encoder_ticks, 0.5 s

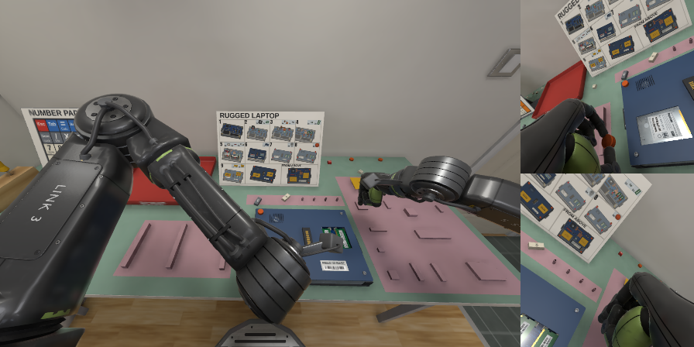R joints 84 79 -82 128 -119 69 -125, 431 -303 909, -1 1 -100, 100 -1 -1, 0, tips 21 44 80, 17 46 124, 6 43 75, -10 41 66, -23 39 59. L joints 106 1 -98 136 79 -106 152, 274 6 910, -1 1 -100, -94 -33 0, 6, tips 18 -31 106, 18 -61 108, 7 -44 66, -10 -42 59, -21 -41 54. Torso joints 343. Base. Head 0 42. Camera 105 -3 1319, 74 0 -67, 0 -100 0
2999,2943,1116,3509,692,2837,629,0,21,44,80,17,46,124,6,43,75,-10,41,66,-23,39,59,3255,2064,936,3594,2952,837,3773,6,18,-31,106,18,-61,108,7,-44,66,-10,-42,59,-21,-41,54,343,0,0,2048,2048,2527

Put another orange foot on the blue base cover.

2999,2943,1116,3509,692,2838,629,0,21,44,81,17,48,125,6,44,75,-10,40,67,-22,38,60,3112,2029,808,3566,2777,820,3811,3,18,-32,105,19,-58,107,6,-44,66,-10,-41,59,-21,-41,54,343,0,0,2048,2048,2526
